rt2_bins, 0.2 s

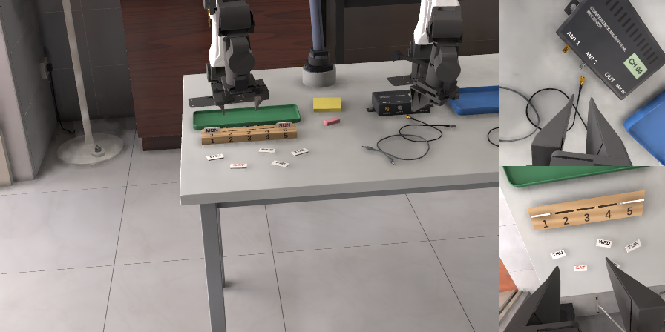R 398 -296 898, -1 3 -100, 2 100 3, 75. L 338 181 825, -14 -7 -99, -47 88 1, 26. Camera 2025 -494 1624, -87 12 -48, 16 99 -5

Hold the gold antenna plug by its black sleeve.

0 128 128 128 128 128 128 0 127 128 126 128 129 128 189
